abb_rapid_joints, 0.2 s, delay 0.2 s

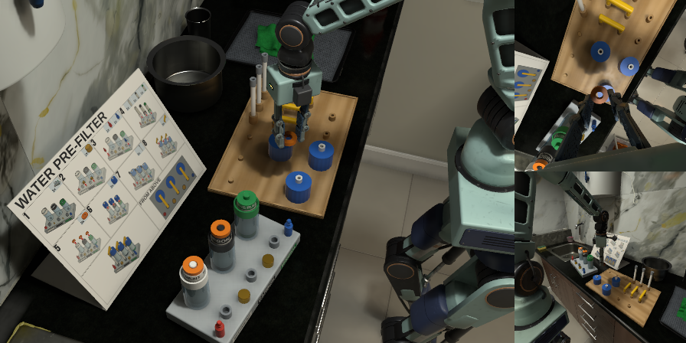R joints -25 18 -30 114 12 50 46, 454 -11 176, 0 0 -100, -84 -54 0, 35. Torso joints 405. Base. Camera 370 883 1082, 11 -65 -75, -98 -17 0
MoveAbsJ [-24.7,18.3,-30.3,114.0,11.7,50.4,45.5], vmax, fine, tool0;
g_MoveTo 34.7;
Set_torso [405.1];
Set_base [0.0,0.0,0.0];

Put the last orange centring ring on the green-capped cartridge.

MoveAbsJ [-30.6,21.6,-22.7,101.1,9.7,59.0,29.4], vmax, fine, tool0;
g_MoveTo 30.9;
